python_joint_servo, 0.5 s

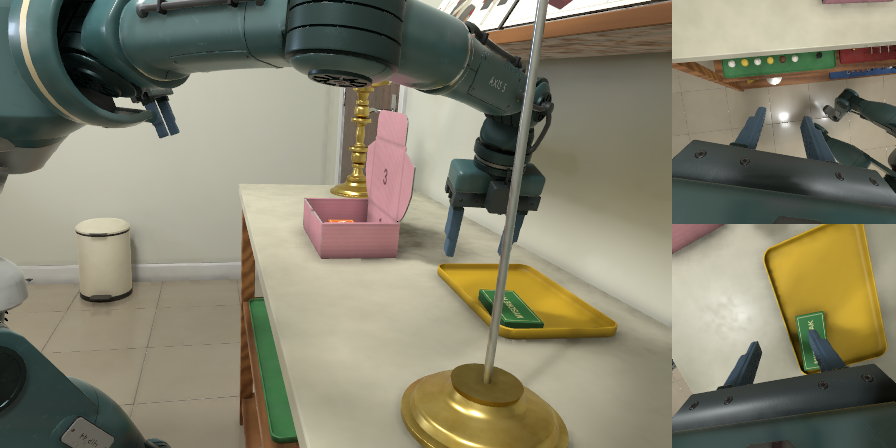R joints 58 98 -68 90 106 -69 -47, 370 -557 894, 21 17 -96, 60 -80 -1, 66. L joints 76 57 -64 115 90 -84 -5, 448 180 981, 19 -33 -92, -88 -47 -2, 49. Torso joints 351. Base. Camera -317 -768 1096, 81 53 -25, 56 -83 6
right.servo_j([1.020, 1.703, -1.195, 1.579, 1.850, -1.212, -0.814])
right.gripper.move(0.066)
left.servo_j([1.327, 0.989, -1.114, 2.009, 1.574, -1.462, -0.092])
left.gripper.move(0.049)
torso.move(0.351)
base.move(0.000, 0.000, 0.000)

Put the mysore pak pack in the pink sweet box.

right.servo_j([1.009, 1.653, -1.192, 1.343, 1.895, -1.253, -0.983])
left.servo_j([1.327, 0.988, -1.115, 2.009, 1.574, -1.463, -0.092])
